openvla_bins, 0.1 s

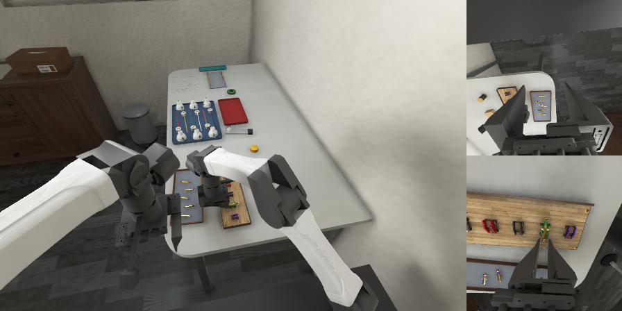R -24 178 794, 1 72 69, 19 68 -71, 17. L -168 213 484, -1 68 73, -98 13 -13, 75. Camera 728, 0 -70 -71

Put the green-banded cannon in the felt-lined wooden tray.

128 128 128 128 128 128 43 128 128 128 128 128 128 255
